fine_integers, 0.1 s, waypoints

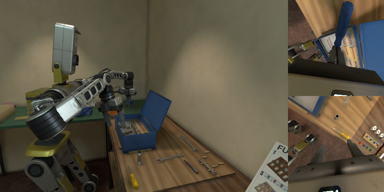R 364 -240 255, 26 -1 -97, 83 -50 23, 70. L 407 242 218, -1 1 -100, 94 -34 -1, 4. Base. Camera 445 -959 549, 6 97 -22, 100 -6 2
36441,-23964,25459,25898,14894,3368,7009,40682,24193,21846,-25596,-18032,58,396,0,0,0

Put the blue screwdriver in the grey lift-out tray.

36450,-23964,25429,25958,14831,3368,7009,46210,18973,21351,-24169,-20050,5,0,0,-2,0
